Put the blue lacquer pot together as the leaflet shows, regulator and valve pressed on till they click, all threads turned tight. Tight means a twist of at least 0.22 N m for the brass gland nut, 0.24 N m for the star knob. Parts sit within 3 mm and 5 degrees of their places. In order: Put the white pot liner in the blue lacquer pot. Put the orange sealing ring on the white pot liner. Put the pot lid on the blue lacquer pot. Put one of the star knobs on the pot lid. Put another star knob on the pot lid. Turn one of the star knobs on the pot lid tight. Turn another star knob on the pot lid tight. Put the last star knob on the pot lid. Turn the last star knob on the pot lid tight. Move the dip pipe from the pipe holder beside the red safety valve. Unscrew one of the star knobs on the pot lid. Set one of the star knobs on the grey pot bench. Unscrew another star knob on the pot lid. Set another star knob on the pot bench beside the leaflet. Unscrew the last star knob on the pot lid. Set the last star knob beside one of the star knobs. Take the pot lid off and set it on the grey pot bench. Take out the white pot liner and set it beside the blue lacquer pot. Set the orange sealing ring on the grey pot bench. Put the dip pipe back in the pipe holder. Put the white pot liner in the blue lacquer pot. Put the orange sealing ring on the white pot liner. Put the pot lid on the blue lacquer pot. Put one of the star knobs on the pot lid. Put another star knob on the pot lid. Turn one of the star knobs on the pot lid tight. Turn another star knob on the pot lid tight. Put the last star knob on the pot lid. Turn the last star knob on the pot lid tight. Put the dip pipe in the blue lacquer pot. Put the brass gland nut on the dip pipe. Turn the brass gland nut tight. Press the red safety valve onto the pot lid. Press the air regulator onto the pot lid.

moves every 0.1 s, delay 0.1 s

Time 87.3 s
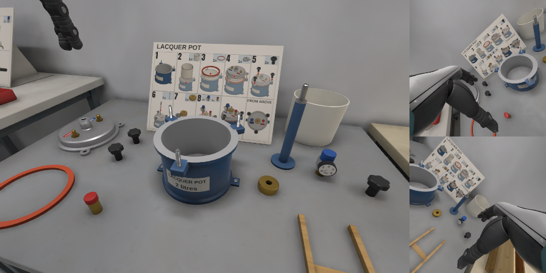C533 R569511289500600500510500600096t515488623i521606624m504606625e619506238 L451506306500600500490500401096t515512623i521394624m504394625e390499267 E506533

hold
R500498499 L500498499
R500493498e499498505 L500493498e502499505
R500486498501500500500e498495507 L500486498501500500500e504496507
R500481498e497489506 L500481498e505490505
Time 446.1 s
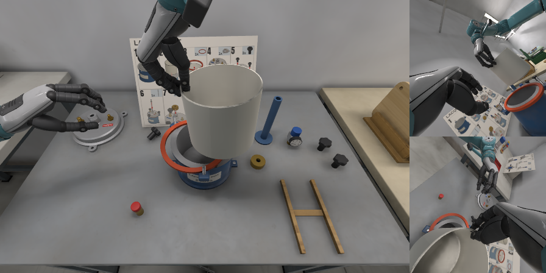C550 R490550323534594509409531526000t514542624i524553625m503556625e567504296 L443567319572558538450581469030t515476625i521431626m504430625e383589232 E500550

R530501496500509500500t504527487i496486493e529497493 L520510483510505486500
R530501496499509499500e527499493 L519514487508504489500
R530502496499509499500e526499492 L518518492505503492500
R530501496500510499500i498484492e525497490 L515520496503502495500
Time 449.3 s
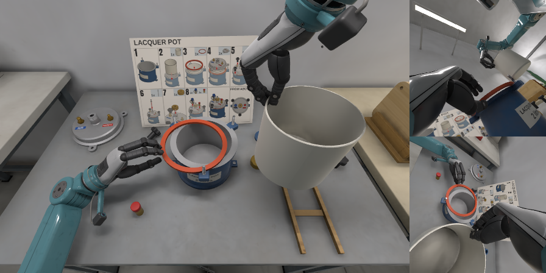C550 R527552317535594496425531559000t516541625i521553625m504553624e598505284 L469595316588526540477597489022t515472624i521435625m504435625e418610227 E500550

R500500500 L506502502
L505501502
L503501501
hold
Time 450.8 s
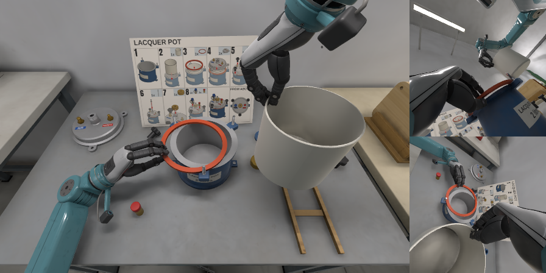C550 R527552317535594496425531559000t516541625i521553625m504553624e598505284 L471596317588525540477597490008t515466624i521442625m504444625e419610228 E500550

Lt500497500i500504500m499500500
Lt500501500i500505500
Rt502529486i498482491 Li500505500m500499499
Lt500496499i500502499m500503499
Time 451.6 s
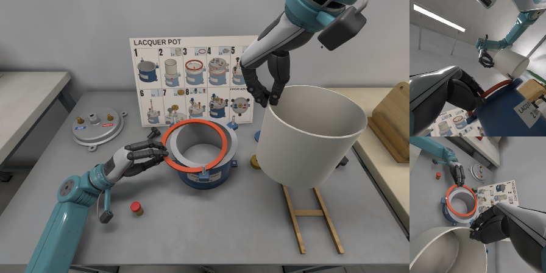C550 R527552317535594496425531559000t515541625i520553625m504554624e598505284 L471596317588525540477597490004t515464624i521445625m504445626e419610228 E500550

Ri501481491
Lm501505498
hold
hold
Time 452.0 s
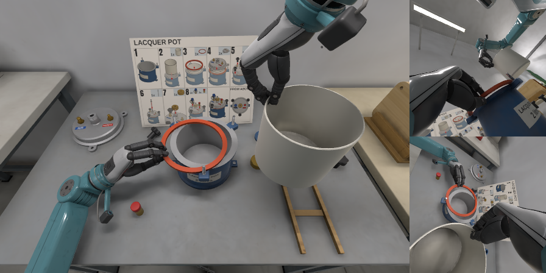C550 R527552317535594496425531559000t515541625i521553625m504554624e598505284 L471596317588525540477597490004t515464624i521445625m504445626e419610228 E500550

Ri498483492 Lt502485495i499509497m500506497
Lm500507497
Lt502484495
Li499509496
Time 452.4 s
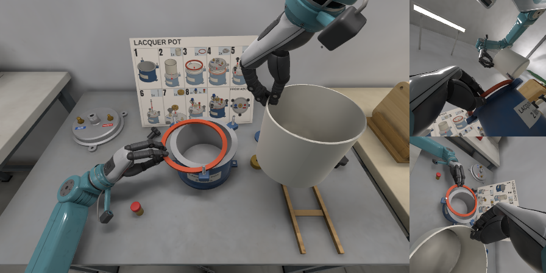C550 R527552317535594496425531559000t515541625i521553625m504554624e598505284 L471596317588525540477597490003t515464624i521446625m504446625e419610228 E500550

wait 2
Lt501491497i500505498m500504498
Lt500498500i500501500m500501500
Lt500501500i500499500m500499500
Lt500501500i500499500m500498500
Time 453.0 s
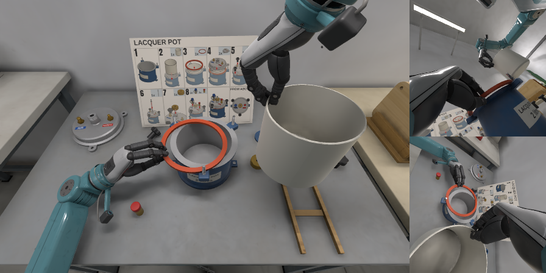C550 R527552317535594496425531559000t515541625i521553625m504554624e598505284 L471596317588525540477597490006t515466625i521445625m504445626e419610228 E500550

Lt500502500i500498500m500498500
Lt500502500i500497500m500497500
Lt500504500i500496500m500496500
Lt500502500
Li500497500m500497500
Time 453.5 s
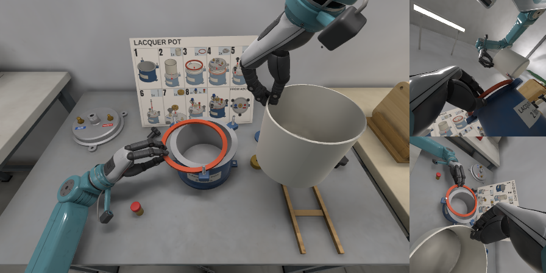C550 R527552317535594496425531559000t515541625i521553625m504554624e598505284 L471596317588525540477597490012t515468625i521441625m504441626e419610228 E500550

Lt500499500
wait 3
L501500501
hold
hold
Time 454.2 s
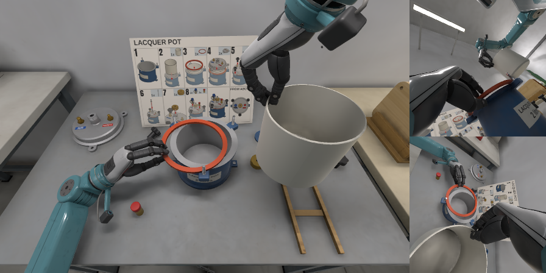C550 R527552317535594496425531559000t515541625i521553625m504554624e598505284 L471596317588525540477597490014t515468625i521439625m504439626e420610228 E500550

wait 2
Lt500494500i500504500m500505500
Lt500493500i500505500m500506500
Lt500493499i500505500m500506499
Lt500495499i500505500m500506499
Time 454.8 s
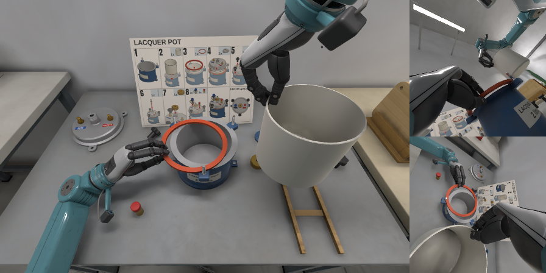C550 R527552317535594496425531559000t515541625i521553625m504554624e598505284 L471596317588525540477597490006t515463625i521443626m504443626e420610228 E500550

L501500500t501497499i500501500m500502499
Rt504529486m501494498 Lt501493498i500503499m500503499
Lt501489496i500505497m501503498
Lt501488496m501504498
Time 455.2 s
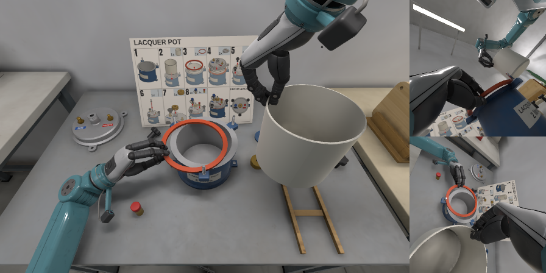C550 R527552317535594496425531559000t515542625i521553625m505555625e598505284 L472596317588525540477597490004t515463625i521444625m504444626e420610228 E500550

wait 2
Lt501488496i499507498m500505498
Lt501484494i499509497m500506497
Lt502483494
hold
Rt505529486m500493497
hold
Lt502480492i499512495m500507496
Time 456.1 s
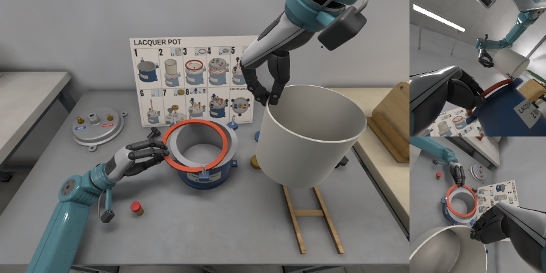C550 R527552317535594496425531559000t515542625i521553625m505555625e598505284 L472596317588525540477597490003t515462624i521444625m504444625e420610228 E500550

L502498501t504470486i499518492m500511495
L503495502t504468484i499520490m501512494
L504493502t504467484
L505492502
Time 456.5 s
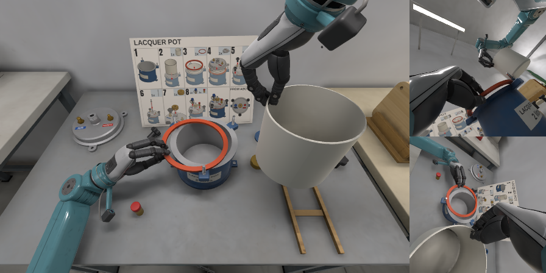C550 R527552317535594496425531559000t515541625i521553625m504554625e598505284 L473594318588525540477597490001t515461624i521445625m505445625e420610229 E500550

L505491502
L504490502
L503487501
L502485501
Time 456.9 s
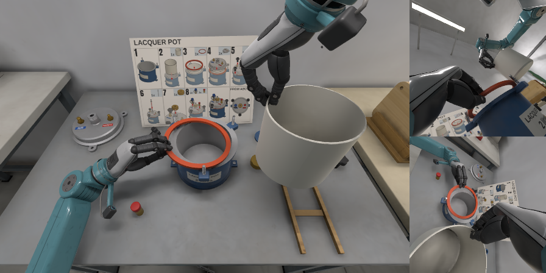C550 R527552317535594496425531559000t515541625i521553625m504554625e598505284 L475590319588526540477597490001t515460624i521445625m505444625e420610230 E500550

L501485500
L501485500
L501485500
L501485501e493497504
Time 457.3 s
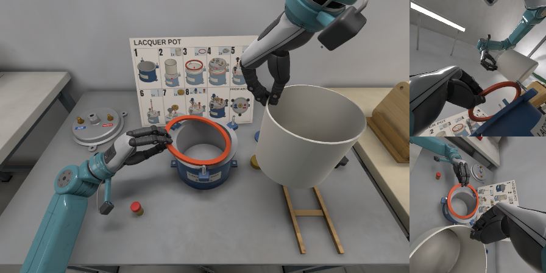C550 R527552317535594496425531559000t515541625i521553625m504554625e598505284 L475584319588526540476597490001t515460624i521444625m505444626e418610231 E500550

L501484501
L501484501
L501485500
L501485500
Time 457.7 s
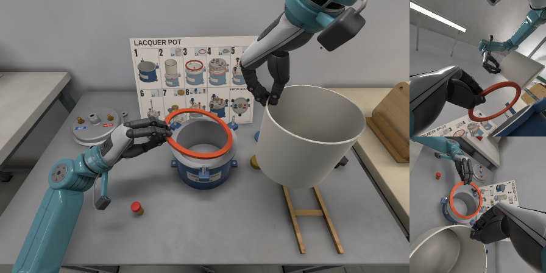C550 R527552318535594496425531559000t515541625i521553625m504554625e598505284 L476578319588526540476597490001t515460624i521444625m505444626e415609233 E500550

L501484500
L501484501
L501485501
L501487500
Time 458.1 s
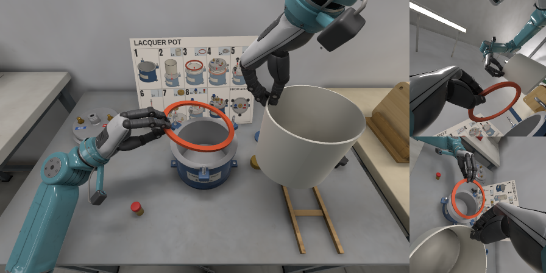C550 R527552318535594496425531559000t515541625i521553625m504554625e598505284 L476571319588526540476597490001t515460624i521444625m505444626e413608236 E500550

L501492500
hold
hold
hold
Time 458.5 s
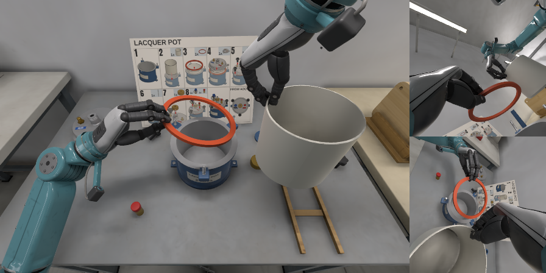C550 R527552318535594496425531559000t515541625i521553625m504554625e598505284 L476569319588526540476597490001t515460624i521444625m505444626e413608237 E500550

hold
Lt504470484m500513493
hold
hold
B497500500
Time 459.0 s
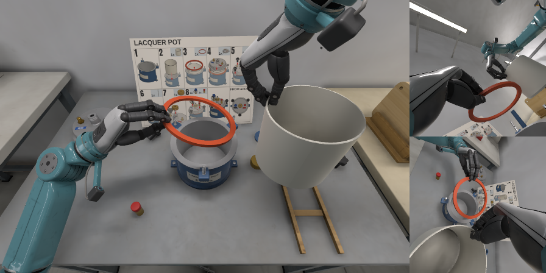C550 R527552318535594496425531559000t515541625i521553625m504554625e598505284 L476569319588526540477597490001t515459624i521444625m506444626e413608237 E500550

B489498500
B478496500
B466493500
Lt504471486i499521490m499514493 B456492500
